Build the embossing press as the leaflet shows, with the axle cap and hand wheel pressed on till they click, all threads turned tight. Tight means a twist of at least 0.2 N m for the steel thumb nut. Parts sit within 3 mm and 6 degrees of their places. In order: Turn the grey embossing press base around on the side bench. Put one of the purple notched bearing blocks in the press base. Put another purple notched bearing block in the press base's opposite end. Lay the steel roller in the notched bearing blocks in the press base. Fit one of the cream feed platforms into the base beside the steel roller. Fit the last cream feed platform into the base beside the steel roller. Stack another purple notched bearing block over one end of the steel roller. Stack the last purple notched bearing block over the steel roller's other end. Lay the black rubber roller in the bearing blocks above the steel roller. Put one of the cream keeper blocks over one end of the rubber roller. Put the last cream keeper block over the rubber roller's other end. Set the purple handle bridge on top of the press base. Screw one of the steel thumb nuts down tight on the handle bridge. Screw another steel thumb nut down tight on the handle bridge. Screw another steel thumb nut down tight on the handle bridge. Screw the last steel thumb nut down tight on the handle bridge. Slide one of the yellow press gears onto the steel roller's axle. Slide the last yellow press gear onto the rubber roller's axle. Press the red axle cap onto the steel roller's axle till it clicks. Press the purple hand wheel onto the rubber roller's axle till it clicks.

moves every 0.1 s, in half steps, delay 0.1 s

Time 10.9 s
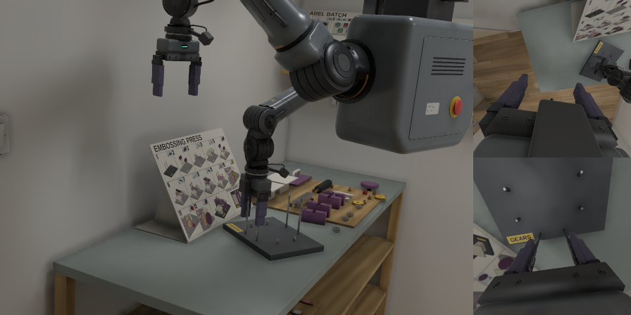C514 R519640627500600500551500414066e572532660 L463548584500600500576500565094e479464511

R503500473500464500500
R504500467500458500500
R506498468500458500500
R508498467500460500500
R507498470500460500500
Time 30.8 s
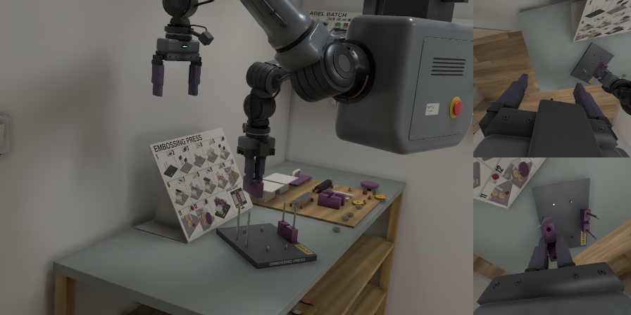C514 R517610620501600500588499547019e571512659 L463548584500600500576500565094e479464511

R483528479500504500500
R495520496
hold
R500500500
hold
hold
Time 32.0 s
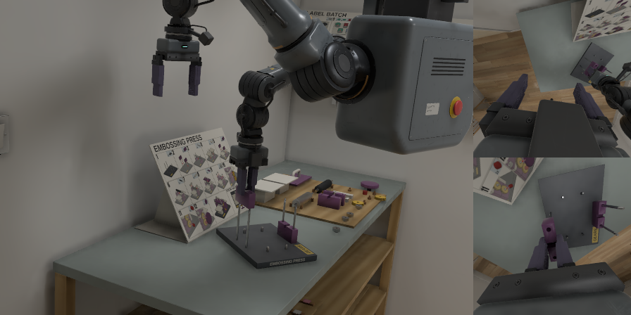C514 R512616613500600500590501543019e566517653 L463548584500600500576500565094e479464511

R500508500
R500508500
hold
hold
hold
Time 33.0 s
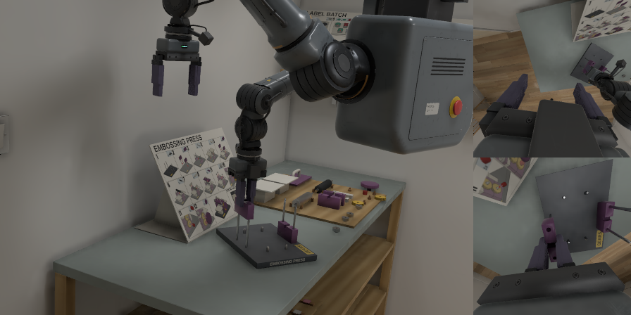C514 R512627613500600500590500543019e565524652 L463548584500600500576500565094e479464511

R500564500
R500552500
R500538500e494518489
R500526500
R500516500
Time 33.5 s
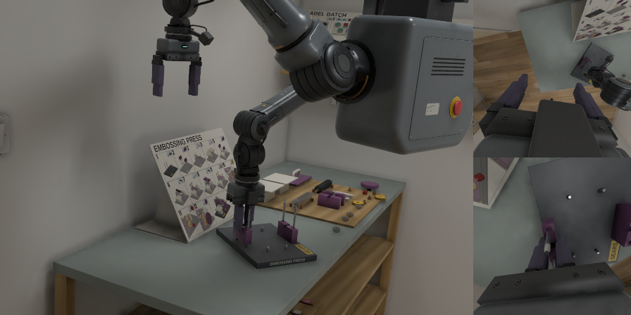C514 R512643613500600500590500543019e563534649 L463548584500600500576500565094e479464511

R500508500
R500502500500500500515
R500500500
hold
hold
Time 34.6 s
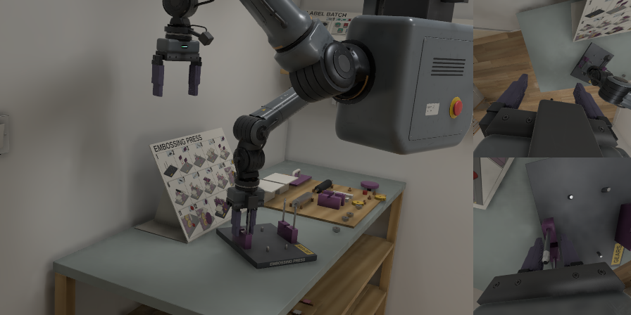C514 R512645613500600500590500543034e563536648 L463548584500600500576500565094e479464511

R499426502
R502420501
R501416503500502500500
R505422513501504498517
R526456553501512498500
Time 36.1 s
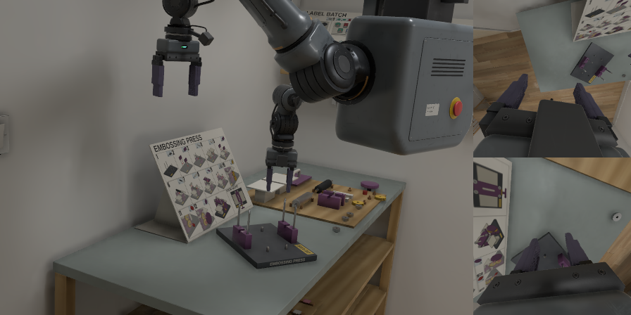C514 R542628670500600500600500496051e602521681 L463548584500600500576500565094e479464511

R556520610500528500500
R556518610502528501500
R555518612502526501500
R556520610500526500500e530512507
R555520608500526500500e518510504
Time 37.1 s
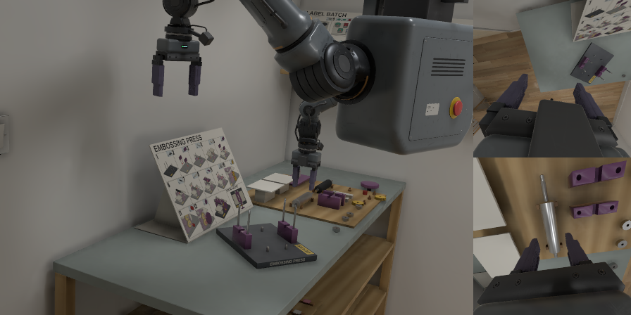C514 R569641722500600500589500454051e619530685 L463548584500600500576500565094e479464511

R501508503
R500500500
hold
hold
hold
R501520503500502500500
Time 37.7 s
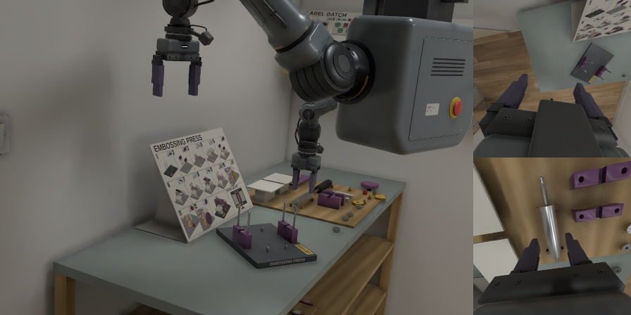C514 R569643723500600500589500453051e618532685 L463548584500600500576500565094e479464511

R500538504
R500544500500502500500
R500538500
R502530501
R499522502499500502460
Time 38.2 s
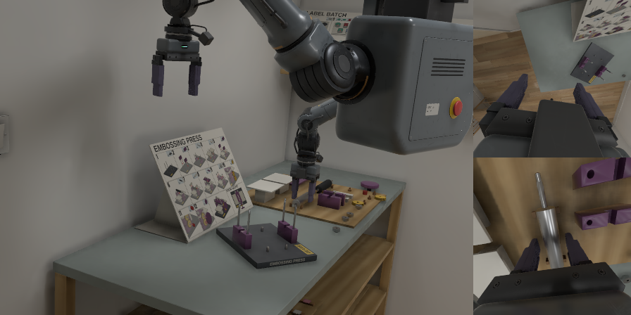C514 R569652723500600500588500452051e615538683 L463548584500600500576500565094e479464511

R500512500500500500460
R500502500500500500460
hold
hold
R500500500500500500464
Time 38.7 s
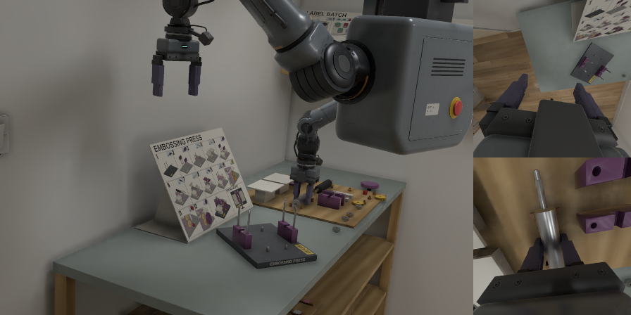C514 R569654723500600500588500452036e614540682 L463548584500600500576500565094e479464511

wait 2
R500496500
R500478500
R497456497
R488440477502506501500
R478436446500510500500
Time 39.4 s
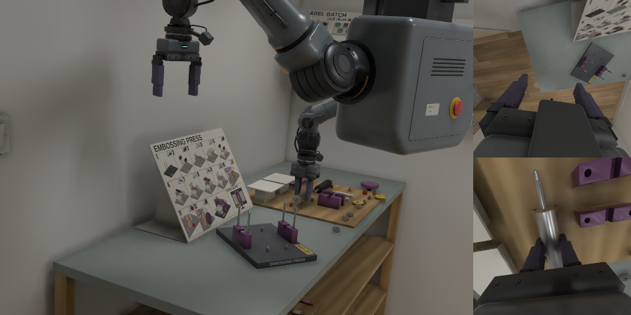C514 R569650722500600500588500452031e616537683 L463548584500600500576500565094e479464511

R468444415500514500500e525456509
R460454399500518500500
R457460391498520499500
R458460389498518499500
R457458391500518500500
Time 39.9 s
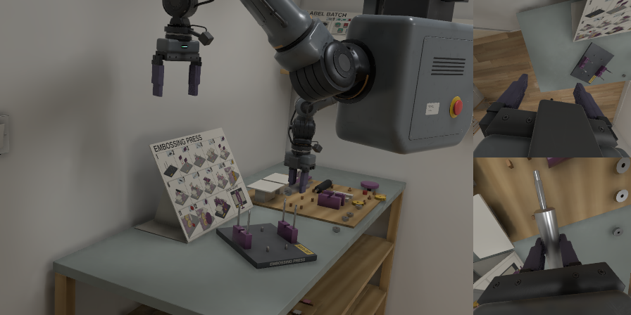C514 R560636700500600500580500440031e621529685 L463548584500600500576500565094e479463511

R457460391500520500500e469488495
R457462391498520499500e458488492
R457460391497518501500e454492490
R459460392500518500500e449496486
R457460391500518500500e436480480
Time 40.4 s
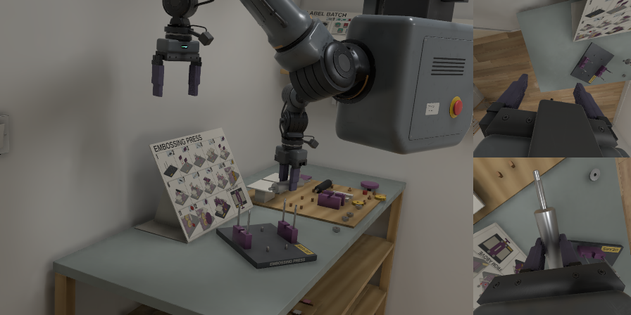C514 R547625666500600500566500425031e612526684 L463548584500600500576500565094e479464511

R455462390500518500500e424466475
R459460392500520500500e420456464
R457460391498520499500e417450456
R459468392498518499500e416458447
R462492400500518500500e424490449
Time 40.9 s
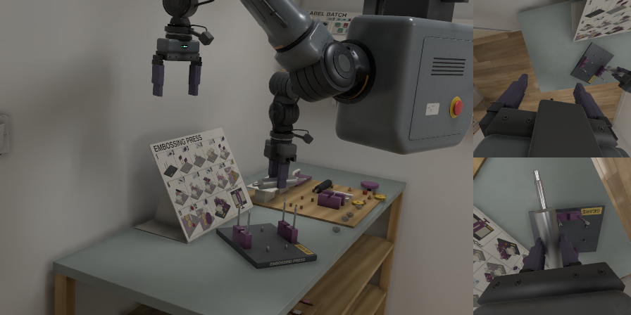C514 R534615636500600500551500414031e592517675 L463548584500600500576500565094e479463511

R469520414500516500500e434520451
R481542450e459532469
R493556486e483538488
R500554504e497538497 Le500502500
R501548503e499542497
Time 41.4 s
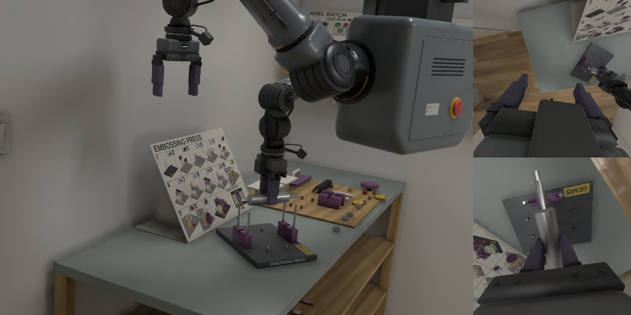C514 R529625621500600500543500410031e577522665 L463548584500600500576500565094e479464511

R498542499
R500544500
R502544501
R500536500
R499520502
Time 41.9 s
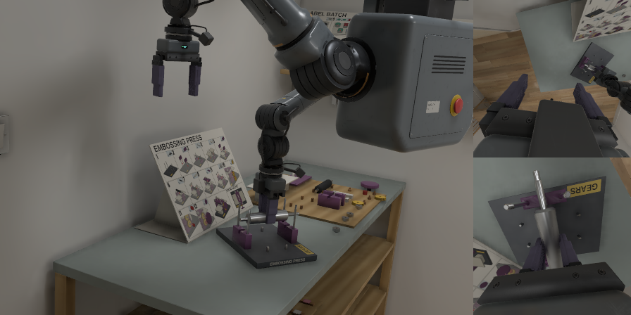C514 R529638621500600500543500410031e576532664 L463548584500600500576500565094e479463511

hold
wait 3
R499496502
R499498502
R499502502499502502500
R499506502
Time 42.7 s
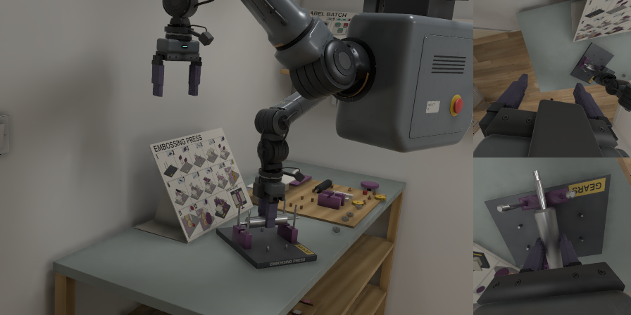C514 R529640621500600500544500410031e576534663 L463548584500600500576500565094e479463511

R500508500500500500500
R498508499
R498506499
R500506500
R500508500
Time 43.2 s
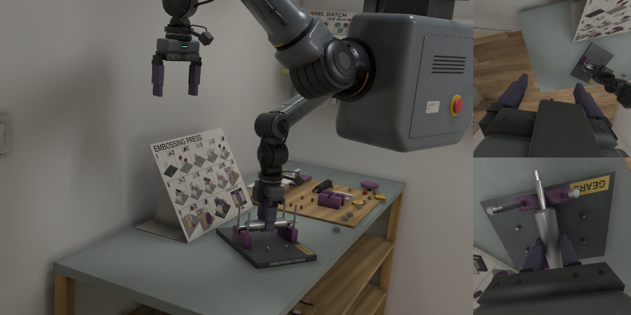C514 R529643621500600500543500410031e576536663 L463548584500600500576500565094e479463511

R500508500
R499506502
R499506502
hold
R500502500500500500513
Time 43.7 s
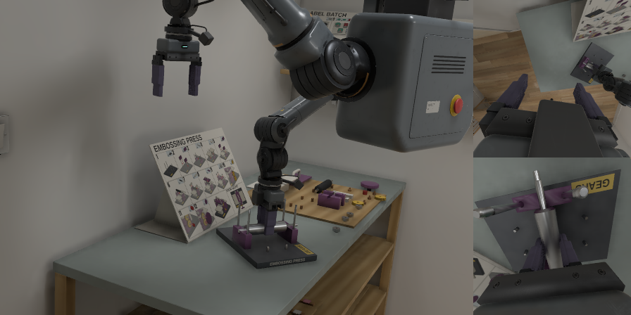C514 R529646621500600500543500410031e576538662 L463548584500600500576500565094e479463511

hold
hold
hold
hold
hold
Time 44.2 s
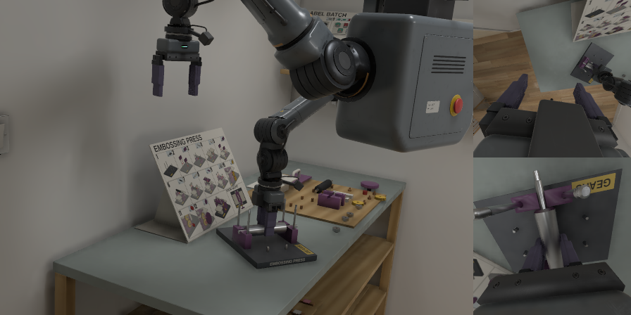C514 R529647621500600500543500410040e576539662 L463548584500600500576500565094e479463511

hold
hold
R502470501
R502440501
R499422502e501450512
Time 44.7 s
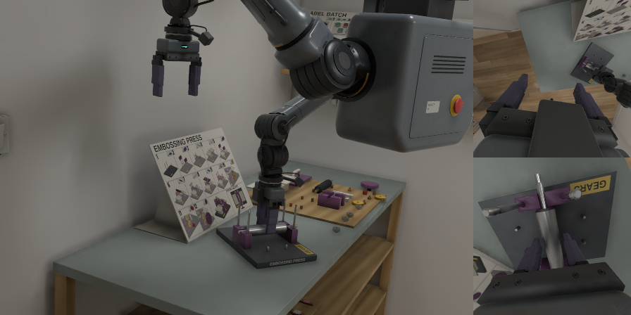C514 R529642621500600500543500410044e577537663 L463548584500600500576500565094e479463511

R501416503e505444513
R506420525503494508500e528442530
R513434554505486518500
R521456590508476530500
R525476616511468540494
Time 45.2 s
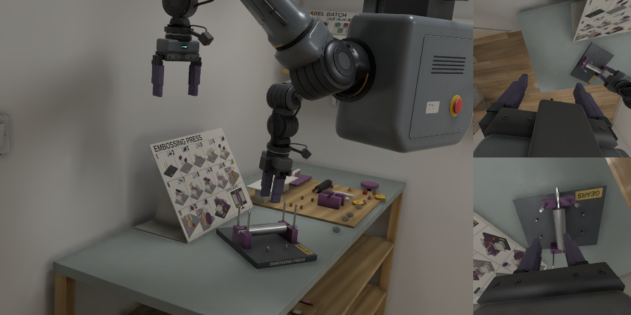C514 R530623627493600502547505412044e584522671 L463548584500600500576500565094e479463511

R531490628513466543500
R531496628517466545500e685506552
R530508625519468546500e684518530
R529516627522470545500
R531518628526472545500e661556487
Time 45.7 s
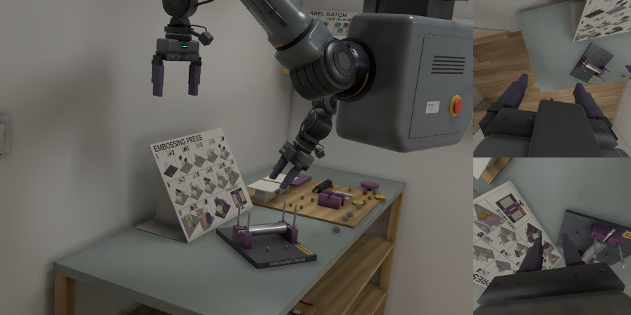C514 R539621664449586508563543436038e629522686 L463548584500600500576500565094e479463511

R532518630530474546500
R535522632532476545500
R533520631533478543500e561546477
R533520631535480544500e531556481
R535522627537482545500e497562488
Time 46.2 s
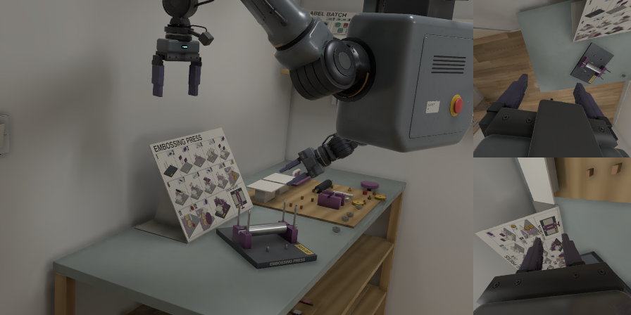C514 R548625700418555514549581468038e660534681 L463548584500600500576500565094e479463511

R530524614535486540500
R521528595531488534500
R508540556519492522500e456588480
R495550520507496510500e463572479
R492536503
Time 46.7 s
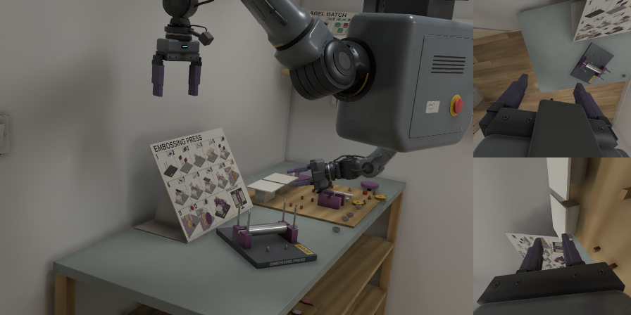C514 R555633724405527514526596496038e654554677 L463548584500600500576500565094e479463511

hold
hold
hold
hold
hold
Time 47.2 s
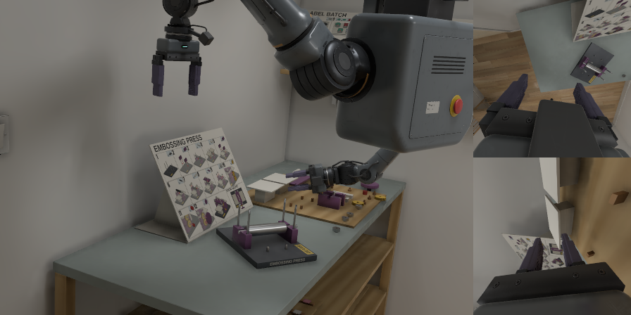C514 R554636725404526514526597496038e651559676 L463548584500600500576500565094e479463511

R481506503
R464512506500502500500
R454514506
R458512505
R463510505
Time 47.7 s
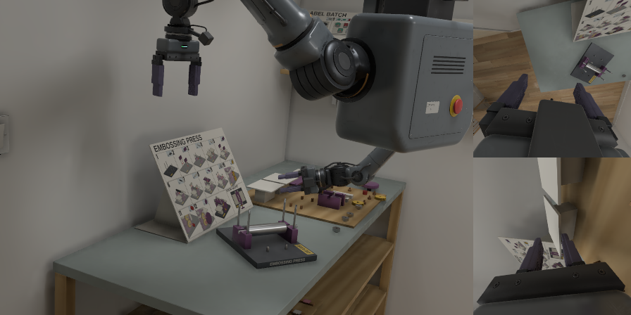C514 R546639726405526515525597496038e645562675 L463548584500600500576500565094e479463511

R464510506
R472508505
R479504504
R490502502
hold
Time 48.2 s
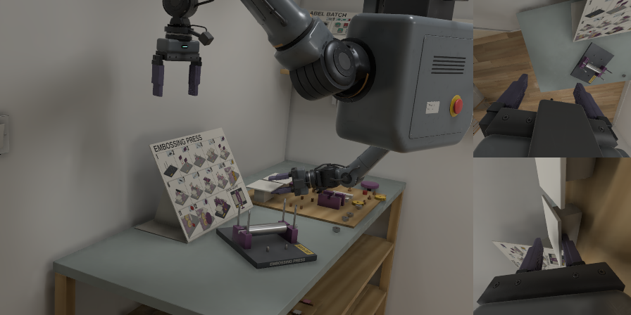C514 R539641727405526515526597496038e637567674 L463548584500600500576500565094e479463511

hold
R500500500500500500462
hold
hold
hold
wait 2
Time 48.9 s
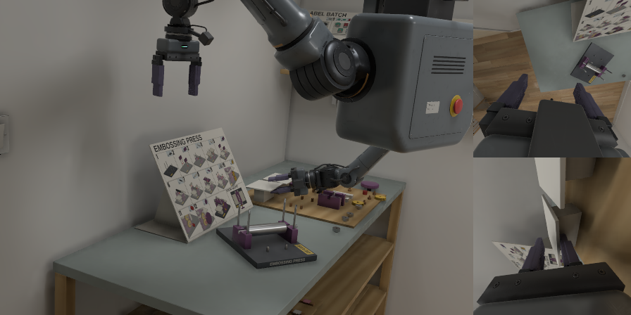C514 R539641727405526515526597496026e636567673 L463548584500600500576500565094e479463511

hold
hold
hold
hold
R508498497501500503500
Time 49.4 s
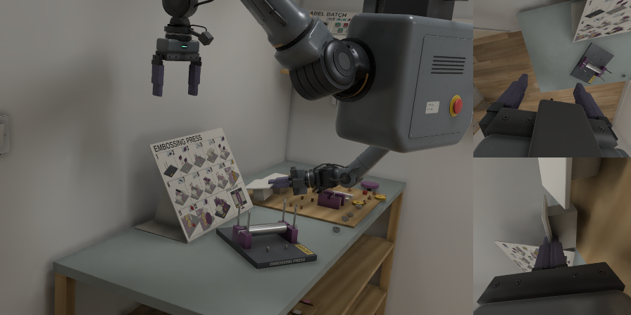C514 R538640727404524515524597496005e636567673 L463548584500600500576500565094e479463511

R512480497502500514500
R515458500504500526500
R514446502506500531500
R512440497506500527500
R510430498503500517500
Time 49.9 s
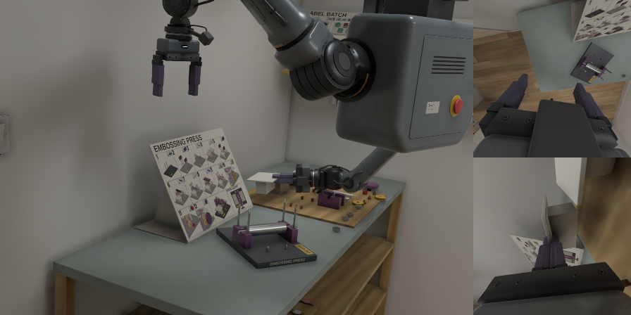C514 R541634727402511515511599498005e638571670 L463548584500600500576500565094e479463511

R505416502
R501406503501500503500e547424536
R500412500
R501432498
R501458498
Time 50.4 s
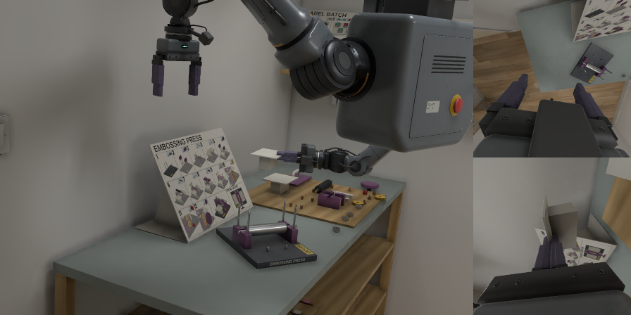C514 R542612727401500516501600500005e650557677 L463548584500600500576500565094e479463511

R500482500
R498494499
hold
hold
B499502500
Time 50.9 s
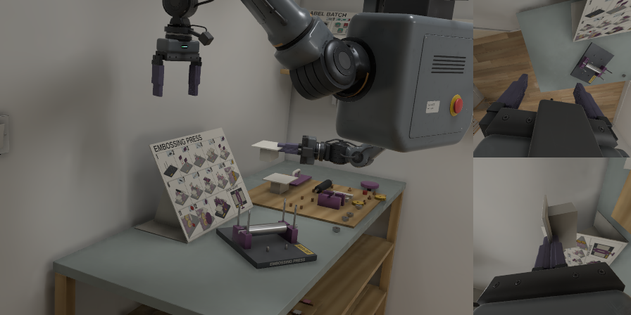C514 R542605726401500515500600500005e653553678 L463548584500600500576500565094e479463511

R500500500499500502500 B497509500
B494518501
B491527501
B488536501
B485544502
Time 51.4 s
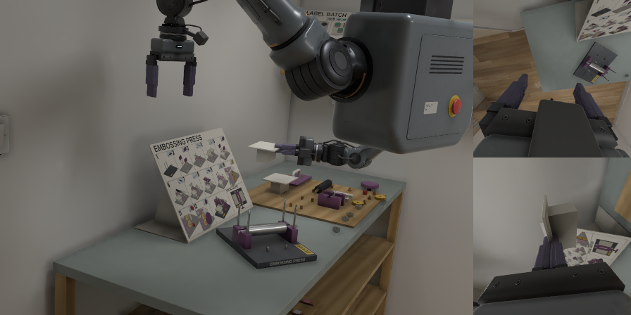C514 R538605720401500515500600500005e649553671 L459548577500600500576500565094e475463505

B482550502
B481555502
B480559502
B479562503
B478564503
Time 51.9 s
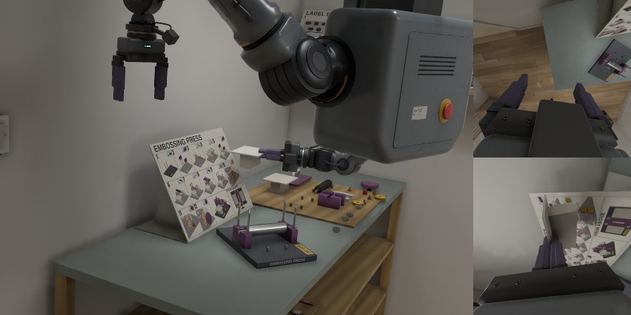C514 R522605694401500515500600500005e633553646 L444548551500600500575500566094e460463478

B478563503
B479561502
B480559502
B481555502
B483549502
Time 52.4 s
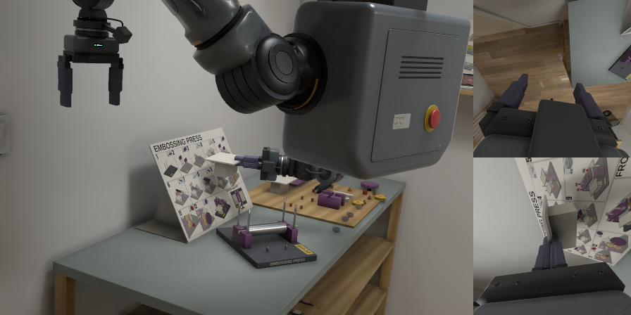C514 R502605661401500514500600500005e614553615 L426548517500600500574500567094e443463445

B486542502
B488535501
B491527501
B494517501
B497508501
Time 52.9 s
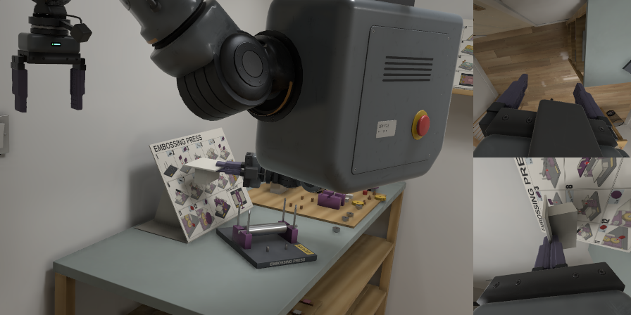C514 R490605640401500513500600500005e602553595 L414548496500600500574500567094e432463424

hold
hold
hold
hold
R522498481500506500500
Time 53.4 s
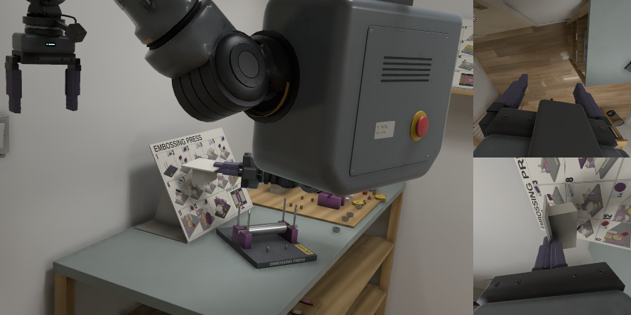C514 R489605639401500513500600500005e601553593 L413548494500600500574500567094e431463422

R544498461500512500500
R562498445500516500500
R567494438501518503500
R571490435501518503500
R572486436499518502500
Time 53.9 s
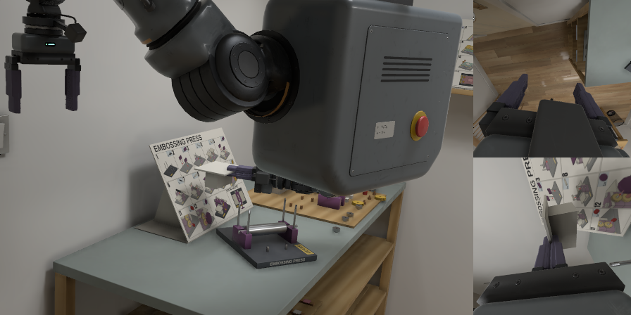C514 R499604629403500523500600500005e615548590 L413548494500600500574500567094e431463422

R572482436500520500500e555474479
R572480436500520500500e549476478
R570484437501520503500e540488479
R570500437501520503500e525502483
R563526443501522503500
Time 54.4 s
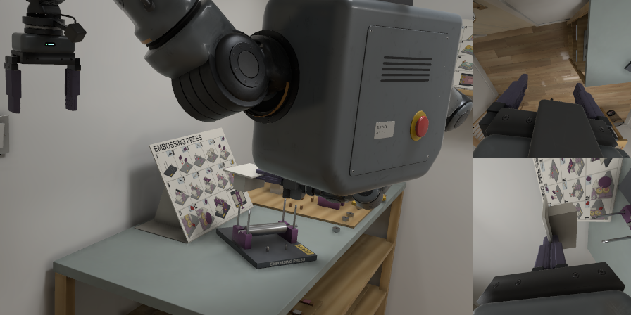C514 R521600609410501543500600500005e630542583 L413548494500600500574500567094e431463422

R557552451501522503500
R548572456502520501500e486578476
R544580461500520500500e493586462
R540578465499520502500e501584450
R533570471500518500500e511576437
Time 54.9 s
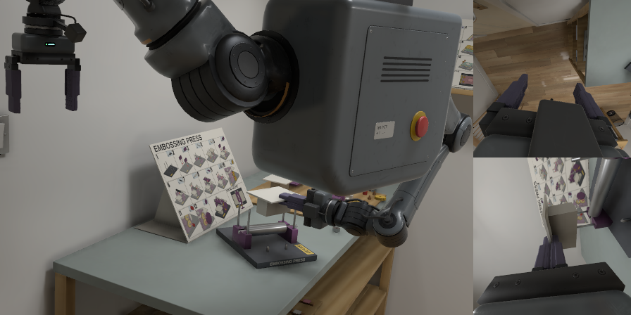C514 R536614596420500560500600500005e629557578 L413548494500600500574500567094e431463422

R527564479500514500500e513564438
R519560491500510500500e502552451
R506548505502508501500e496540465
R494536517e494528475
R492524518e498514486
